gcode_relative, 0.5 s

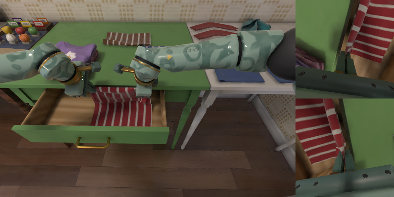R 602 24 797, 40 11 -91, 92 -1 40, 5. L 603 222 803, 41 -12 -90, -91 -4 -41, 3. Base. Head 0 50. Camera 223 0 1197, 64 0 -77, 0 -100 0

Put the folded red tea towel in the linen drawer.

T1 G91 G1 X-13.1 Y-0.5 Z-18.3 A0.0 B2.9 C0.0 S4.1
T2 G91 G1 X-12.4 Y-0.2 Z-19.0 A0.2 B3.1 C0.0 S0.0
